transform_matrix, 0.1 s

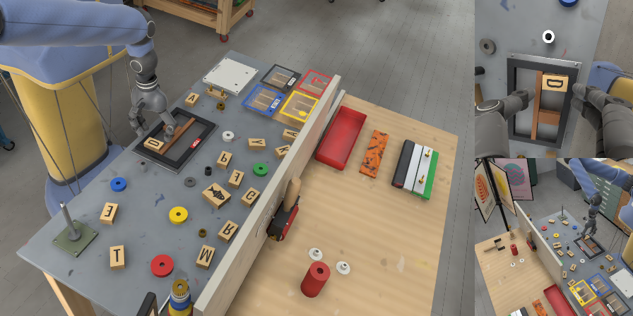R 531 -106 69, 7 2 -100, -98 -20 -7, 67, tips 0 -46 177, 15 44 178, -15 44 178. Base. Camera 1172 -743 938, -32 60 -73, 82 56 11
matrix: 0.200 -0.977 0.069 0.531 -0.980 -0.199 0.022 -0.106 -0.008 -0.073 -0.997 0.069; gripper: 0.067; thumb: 0.000 -0.046 0.177; index: 0.015 0.044 0.178; middle: -0.015 0.044 0.178
base: 0.000 0.000 0.000

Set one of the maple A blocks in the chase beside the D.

matrix: 0.386 -0.912 0.142 0.524 -0.923 -0.382 0.056 -0.075 0.003 -0.153 -0.988 0.081; gripper: 0.076; thumb: 0.000 -0.050 0.177; index: 0.015 0.048 0.178; middle: -0.015 0.049 0.178
